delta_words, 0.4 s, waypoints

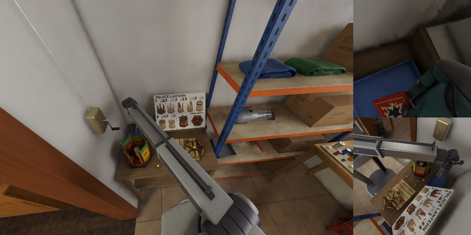R -324 727 670, -34 91 -25, 75 42 51, 1, tips 15 39 122, 23 58 122, 7 52 123, -8 30 68, -17 30 61. Base. Camera 880, 0 70 72, 100 0 0

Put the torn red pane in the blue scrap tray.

R left 3 down 53 away 2 tipnear 1 cw 4 tipleft 1 close 1t499505498i501500500m499495497r500500499l501500501 B500500500
